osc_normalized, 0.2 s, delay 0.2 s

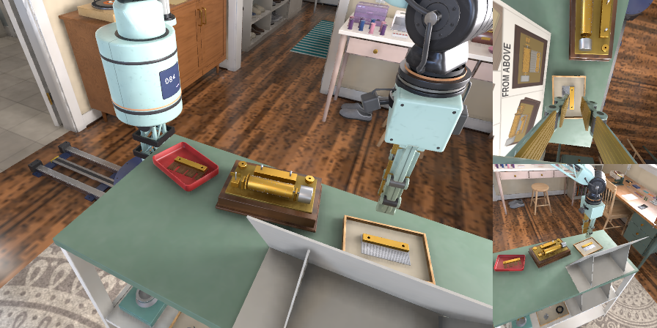R 967 -457 145, 8 7 -99, -3 100 6, 32. Base. Camera 872 -965 576, -29 71 -65, 91 41 4

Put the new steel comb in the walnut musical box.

[0.093, -0.005, -0.213, -0.006, 0.010, 0.011, 0.63, 0.000, 0.000, 0.000]
